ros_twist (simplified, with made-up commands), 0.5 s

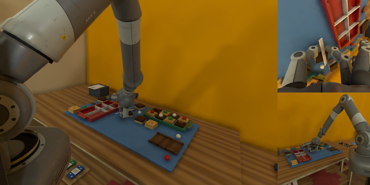R 598 -226 47, 47 15 -87, 82 27 50, 7, tips 0 -18 175, 30 115 165, 0 12 177, -30 114 166. Base. Camera -200 -232 437, 94 -10 -32, -8 -99 9

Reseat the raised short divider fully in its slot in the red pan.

twist: {linear: {x: 0.000, y: 0.000, z: 0.005}, angular: {x: 0.00, y: 0.00, z: 0.00}}
gripper: {position: 0.006}
thumb: {thumb_x: 0.000, thumb_y: 0.001, thumb_z: 0.000}
index: {index_x: 0.000, index_y: 0.020, index_z: -0.017}
middle: {middle_x: 0.000, middle_y: 0.001, middle_z: 0.003}
ring: {ring_x: 0.000, ring_y: 0.023, ring_z: -0.019}
cmd_vel: {linear: {x: 0.000, y: 0.000}, angular: {z: 0.000}}
